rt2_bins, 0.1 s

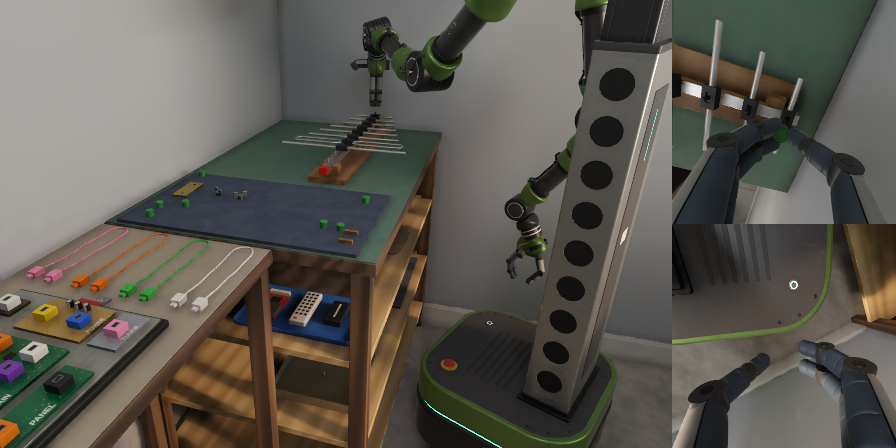R 103 -221 415, 12 0 -99, 99 0 12, 30, tips 0 -24 146, 12 23 147, -12 23 147. L 659 -156 908, 0 0 -100, 58 -81 0, 5, tips 0 11 145, 12 -11 146, -12 -11 146. Base. Camera -359 1245 1260, 59 -69 -42, -76 -65 0

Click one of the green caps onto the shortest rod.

0 128 128 128 128 128 128 194 128 128 128 128 128 128 128 128 128 128 128 125 128 128 128 255 128 128 128 128 128 128 128 128 128 128 128 128
